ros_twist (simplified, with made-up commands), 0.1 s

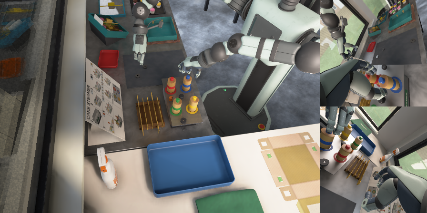R 603 -223 200, -1 -1 -100, 60 80 -1, 24, tips 13 14 91, 13 64 92, 5 36 62, -8 34 56. L 461 -58 189, 1 1 -100, -47 88 0, 49, tips 13 -8 104, 20 -70 106, 5 -71 105, -8 -34 56. Base. Camera 968 436 929, -33 -46 -82, -84 54 4

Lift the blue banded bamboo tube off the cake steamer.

right_twist: {linear: {x: 0.000, y: 0.000, z: 0.000}, angular: {x: 0.00, y: 0.00, z: 0.00}}
right_gripper: {position: 0.024}
right_thumb: {thumb_x: 0.000, thumb_y: 0.000, thumb_z: 0.000}
right_index: {index_x: 0.000, index_y: 0.000, index_z: 0.000}
right_middle: {middle_x: 0.000, middle_y: 0.000, middle_z: 0.000}
right_ring: {ring_x: 0.000, ring_y: 0.000, ring_z: 0.000}
left_twist: {linear: {x: -0.001, y: -0.003, z: -0.109}, angular: {x: 0.00, y: 0.00, z: 0.00}}
left_gripper: {position: 0.049}
left_thumb: {thumb_x: 0.000, thumb_y: 0.000, thumb_z: 0.000}
left_index: {index_x: 0.000, index_y: 0.000, index_z: 0.000}
left_middle: {middle_x: 0.000, middle_y: 0.000, middle_z: 0.000}
left_ring: {ring_x: 0.000, ring_y: 0.000, ring_z: 0.000}
cmd_vel: {linear: {x: 0.000, y: 0.000}, angular: {z: 0.00}}
